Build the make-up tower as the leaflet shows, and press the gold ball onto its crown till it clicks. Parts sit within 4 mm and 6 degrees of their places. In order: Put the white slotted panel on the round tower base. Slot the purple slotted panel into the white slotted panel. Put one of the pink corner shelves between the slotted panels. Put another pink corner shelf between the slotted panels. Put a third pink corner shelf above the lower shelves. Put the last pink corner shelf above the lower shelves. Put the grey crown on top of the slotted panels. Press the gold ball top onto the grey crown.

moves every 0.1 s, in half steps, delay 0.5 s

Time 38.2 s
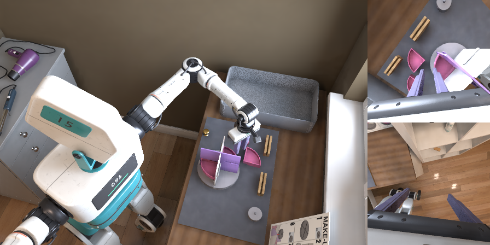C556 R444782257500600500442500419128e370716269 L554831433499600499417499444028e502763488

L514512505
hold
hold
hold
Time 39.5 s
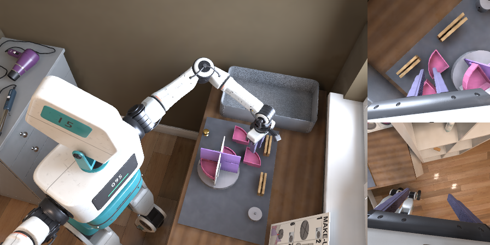C556 R444782257500600500442500419128e370716269 L572845441500600500426500433028e511754478

L500520500
hold
hold
hold
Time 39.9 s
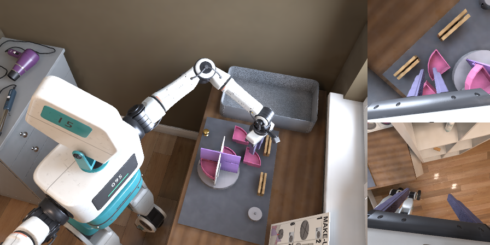C556 R444782257500600500442500419128e370717269 L572849441500600500426500433028e512753477

L500500500500500500472
hold
hold
hold
hold
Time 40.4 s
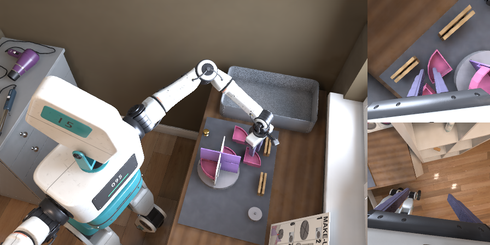C556 R444782257500600500442500419128e370717269 L572853441500600500426500433028e514753475

hold
L500498500500498500500
L499490502500494500500
L497480505500486500500
L491474513498476500500
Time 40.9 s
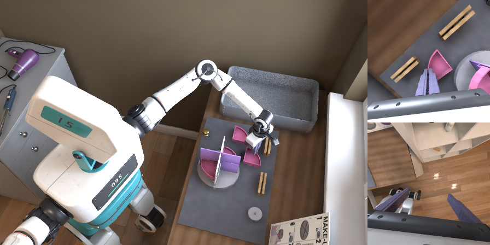C556 R444782257500600500442500419128e370717269 L572853441500600500426500433003e514753475

L481474523500468502500
L466472537500464502500
L454470545500464500500
L440474548500464502500e421630555
L429476553500464502500e422618534
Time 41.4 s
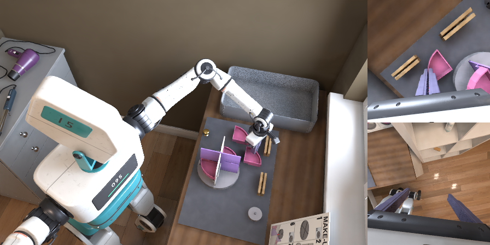C556 R444782257500600500442500419128e370717269 L572850441500600500429500429003e512753476

L421480555502462501500
L416486550503462503500e421564520
L417490540503462503500e428536518
L421494530503462503500e432526515
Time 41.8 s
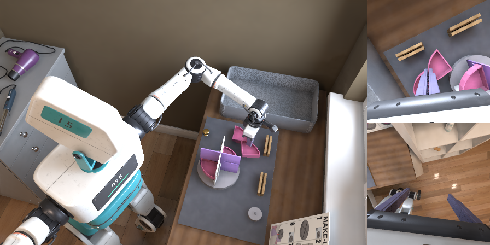C556 R444782257500600500442500419128e370716269 L564843450501600499453499412003e497773491

L427496521501464504500e436516514
L430496509500464502500e441508511
L436494502500464502500
L443494494500462502500
